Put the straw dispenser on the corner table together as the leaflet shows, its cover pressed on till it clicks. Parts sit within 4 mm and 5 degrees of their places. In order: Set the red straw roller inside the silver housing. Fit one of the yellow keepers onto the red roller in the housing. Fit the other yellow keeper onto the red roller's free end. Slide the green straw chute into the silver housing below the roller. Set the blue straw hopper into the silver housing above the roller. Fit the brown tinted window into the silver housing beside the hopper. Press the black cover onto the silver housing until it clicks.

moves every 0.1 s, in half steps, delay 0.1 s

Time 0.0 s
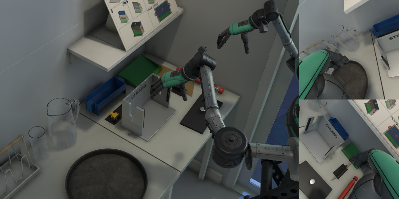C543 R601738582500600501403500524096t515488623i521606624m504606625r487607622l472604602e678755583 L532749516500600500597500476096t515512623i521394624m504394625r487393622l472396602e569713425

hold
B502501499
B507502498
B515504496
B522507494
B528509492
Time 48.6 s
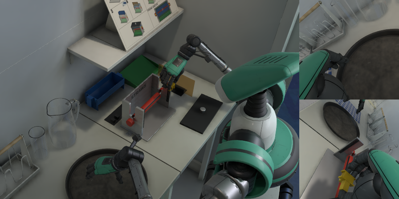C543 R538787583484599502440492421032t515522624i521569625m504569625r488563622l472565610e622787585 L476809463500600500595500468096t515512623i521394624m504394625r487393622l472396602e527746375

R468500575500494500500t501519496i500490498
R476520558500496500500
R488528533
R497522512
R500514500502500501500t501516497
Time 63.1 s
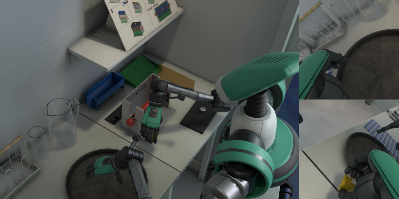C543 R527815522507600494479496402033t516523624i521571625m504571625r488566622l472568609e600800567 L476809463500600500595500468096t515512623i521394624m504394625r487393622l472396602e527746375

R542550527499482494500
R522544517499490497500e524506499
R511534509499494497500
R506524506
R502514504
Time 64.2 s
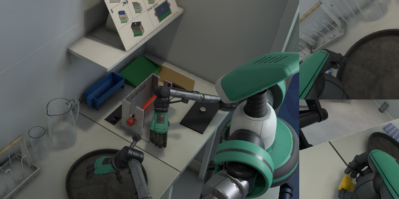C543 R534826526509599495488497401033t516523624i521571626m504570625r488565622l472567609e607801568 L476810463500600500595500468096t515512623i521394624m504394625r487393622l472396602e527746375

R501508498502500504500
R502508501i500498500
R500506500
R500506500
R500506500
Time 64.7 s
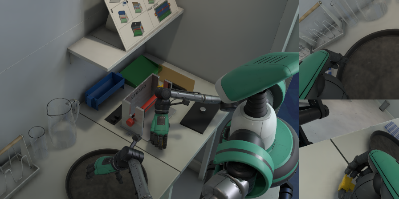C543 R534828526508600496489497401033t515522625i520570626m504570625r488565622l472567609e608802568 L476810463500600500595500468096t515512623i521394624m504394625r487393622l472396602e527746375

hold
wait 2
R500502500
hold
R500504500
hold
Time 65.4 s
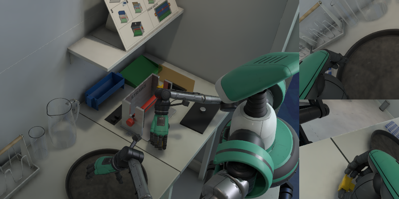C543 R534829526508600496488497401033t515522625i520570626m504570625r488565622l472567609e608802568 L476810463500600500595500468096t515512623i521394624m504394625r487393622l472396602e527746375

R501502498
hold
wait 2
Rt500501500i500499500
Rt500501500i500501500
Rt500499500m500501500r500501500l500501500
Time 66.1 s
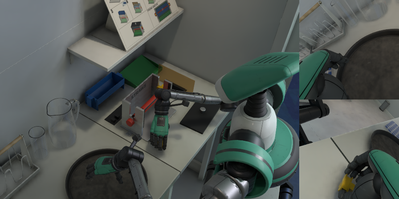C543 R534830526508600496488497401033t515522625i520570626m504570625r488565622l472567609e608802568 L476810463500600500595500468096t515512623i521394624m504394625r487393622l472396602e527746375

Rt500498500i500502500m500502500r500502500l500502500
Rt500497500i500502500m500503500r500503500l500503500
Rt500497500i500503500r500503500l500503500
Rt500499500r500506500l500507500
Rr500506500
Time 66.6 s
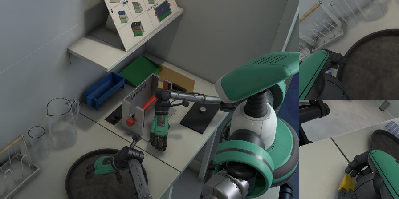C543 R534830526508600496488497401039t515519625i521573626m504573625r488568622l473570609e608802568 L476810463500600500595500468096t515512623i521394624m504394625r487393622l472396602e527746375

Rt500501500i500499500
hold
Ri500499499
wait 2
R500496500t500496500i500505500m500505500r500505500l500505500
R500492500t500495500i500506500m500506500r500506500l500506500
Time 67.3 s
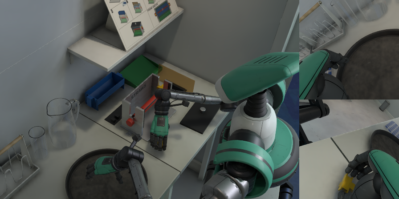C543 R534830526508600496488497401039t515520625i521573625m504573625r488574622l473576609e608802568 L476810463500600500595500468096t515512623i521394624m504394625r487393622l472396602e527746375

R500484500501500506500
R500476500504500512500
R494474501507500522500
R490476501508504527500
R493486500504532519500
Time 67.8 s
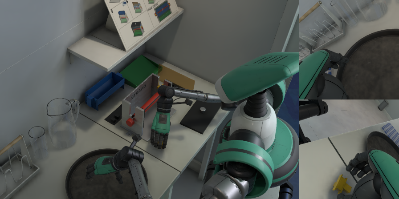C543 R532824526494600501488500401049t515515625i521579625m504579625r488579622l473581609e611801569 L476810463500600500595500468096t515512623i521394624m504394625r487393622l472396602e527746375

R497494501497564508500e564514482
R501498498492588502500
R501498498492600502500e581524450
R500498500491606503500
R498498499491608503500
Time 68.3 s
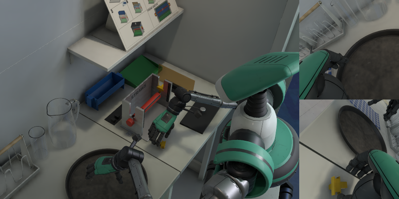C543 R532824527491600502423494437049t515515625i521579625m504579625r488579622l473581609e629806560 L476810463500600500595500468096t515512623i521394624m504394625r487393622l472396602e527746375

R498498499489606502500e548532390
R500498500489604502500
R500498500492598502500e517520391
R501498498494584501500e498512430
R500498500497550501500
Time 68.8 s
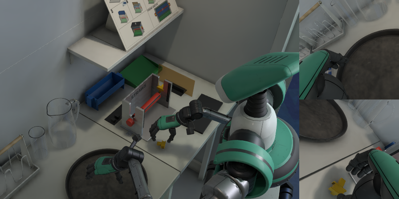C543 R532824526491600501401490514049t515515625i521579625m504579625r488579622l473581609e637812538 L476809463500600500595500468096t515512623i521394624m504394625r487393622l472396602e527746375

R500500500500520500500
hold
hold
hold
hold
R500510500501500498500e498498513
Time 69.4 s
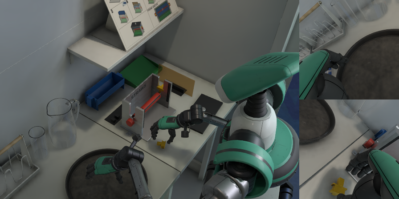C543 R532824526490600502405490529049t515515625i521579625m504579625r488579622l473581609e636812533 L476809463500600500595500468096t515512623i521394624m504394625r487393622l472396602e527746375

R499522502502502497500e498498521
R499528502
R500530500
R500524500
R502518501
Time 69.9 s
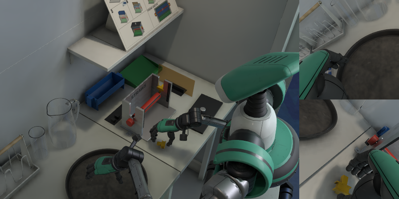C543 R531829527492600503405491530049t515515625i521579625m504579625r488579622l473581609e637812535 L476810463500600500595500468096t515512623i521394624m504394625r487393622l472396602e527746375

hold
hold
R500500500
Rt500507500i500495500m500494500r500494500l500494500
Ri500489500m500489500r500489500l500488500
Rt500507500i500488500m500489500r500489500l500489500
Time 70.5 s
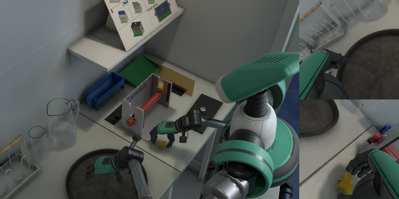C543 R532831527492600503405491530043t515519625i521576625m504576625r488576622l473577609e638812535 L476810463500600500595500468096t515512623i521394624m504394625r487393622l472396602e527746375

Rt500505500i500496500m500495500r500494500l500495500
Rt500507498i500498499m500499499r500496500l500497500
Rt502523493i500490497m500497498
Rt504535487i500481495m500493497
Rt504535485i499477493m500492497
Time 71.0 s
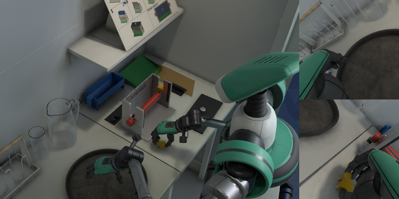C543 R532831527492600503405491530030t515525624i521572625m504567624r488566622l473568609e638812535 L476810463500600500595500468096t515512623i521394624m504394625r487393622l472396602e527746375

Rt505533487i499472492m501493498r500499500l500498500
Rt506530488i498469490r500497500l500497500
Rt506528489i498472492
Rt506523492i498478494m500498500
Rt505518495i499481496m500501501
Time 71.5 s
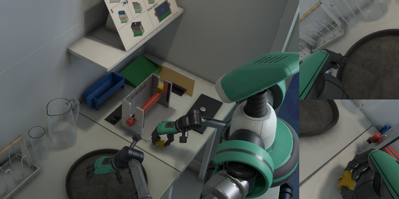C543 R532831527492600503405491530023t514529623i522574626m505561623r488563622l473565609e638812535 L476810463500600500595500468096t515512623i521394624m504394625r487393622l472396602e527746375

R500492500t504512497i499484497m500502501
R500480500t503509498i498485497m500503501
R492466497498498499500t502507498i498487497m500503501
R481454492498494499500t502507499i499488498
R458452484498484499500t502510497i500484496m500501500e424510524
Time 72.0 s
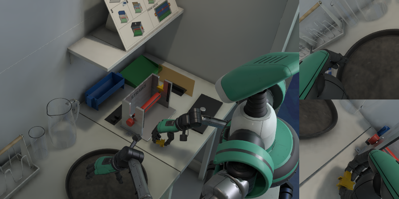C543 R531828527492600503405492529027t516527624i521574626m504563624r488563622l473565609e636812535 L476809463500600500595500468096t515512623i521394624m504394625r487393622l472396602e527746375

R428462474499472497500t502517495i500482495m500499499e396506542
R408474473498466496500t502519495i499483496e383500540
R403480470497464498500t502523493i499482495m500498499e385488544
R409478478497462498500t503524492i499481495m500498500e394480541
R417470491498462499500i499479495m500497500r500499500l500499500e408474531
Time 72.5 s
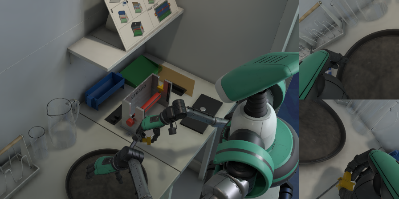C543 R513819520494600500400494506026t516526624i521572626m504563623r488563622l473565609e611813543 L476810463500600500595500468096t515512623i521394624m504394625r487393622l472396602e527746375

R431458507497462501500t504523493m500498500e420472524
R442446522496462502500t504521494i499482496m500499500
R457438536496464502500t503518495i499483496m500501500
R468432548496464502500t503513497i499485497
R480432559496464502500t502509498i498487497m500502501
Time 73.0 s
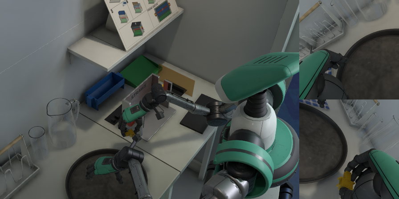C543 R496807523496600496404495473025t516527624i522573626m504561624r488562622l473564609e590805551 L476810463500600500595500468096t515512623i521394624m504394625r487393622l472396602e527746375

R493436565496464502500t502508499i498488498m500503501
R507442569495464504500t502507499i499489498
R518448571495464504500
R521462569496466502500
R521480559497472501500
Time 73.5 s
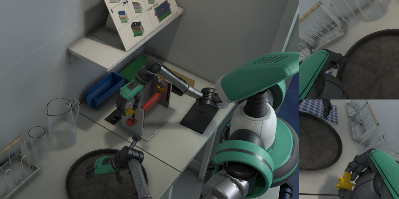C543 R495791539495599491418491443029t516525625i521572626m504564624r488562622l473564609e582795562 L476810463500600500595500468096t515512623i521394624m504394625r487393622l472396602e527746375

R516498542497480501500
R509512523498490499500
R503516509499496497500t500508498
hold
Rm500499500
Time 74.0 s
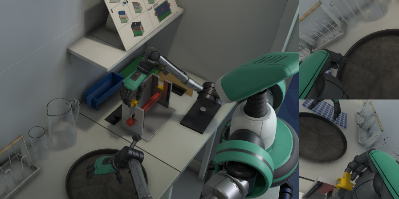C543 R499790549496599488429489431029t516524625i521572626m504564624r488562622l473564609e583793566 L476810463500600500595500468096t515512623i521394624m504394625r487393622l472396602e527746375

Rt501511498i500489497
Rt502513497i499488497
Rt502514497i499488497m500499499
R499500497502498501500m500499500
R499498497502496501500t502515497i500488497
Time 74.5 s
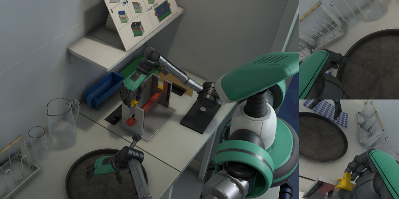C543 R499791549497599488429490431028t516524625i521571626m504563624r488562622l473564609e583793566 L476810463500600500595500468096t515512623i521394624m504394625r487393622l472396602e527746375

R498498496502494501500i500487497
R498498499502494501500
R498498499502494501500t501513497i499489498
R498498499502496501500t501511498i499490498m500501500
R498498496502496501500t501510498
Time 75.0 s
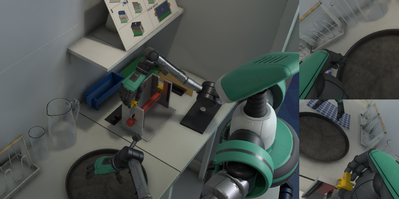C543 R498790548496599490432490427028t515525625i521571626m504563625r488562622l473564609e582792566 L476810463500600500595500468096t515512623i521394624m504394625r487393622l472396602e527746375

R499502497502496501500t501508498i500491498
R501506498
R500508500500498500500
Rt502511498i499489497
Rt502514497i499487497m500499500
